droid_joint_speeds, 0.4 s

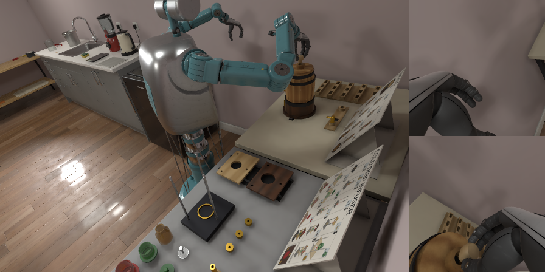R joints 75 35 -51 99 46 -87 39, 592 -184 1080, 7 -1 -100, 99 14 6, 23, tips 15 27 124, 24 65 125, 7 64 125. L joints 88 68 -70 95 70 -70 30, 559 403 1080, 0 1 -100, -100 -3 0, 56, tips 15 -11 125, 24 -82 126, 6 -82 126. Torso joints 326. Base. Camera -216 -1110 1575, 20 78 -60, 90 -39 -21

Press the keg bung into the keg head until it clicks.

[0.00, 0.00, 0.00, -0.01, 0.00, 0.01, -0.01, 0.92, 0.000, 0.000, 0.000, 0.000, 0.000, 0.000, 0.000, 0.000, 0.000, 0.00, 0.00, 0.00, 0.00, 0.00, 0.00, 0.00, 0.41, 0.000, 0.000, 0.000, 0.000, 0.000, 0.000, 0.000, 0.000, 0.000, 0.000, 0.000, 0.000, 0.000]
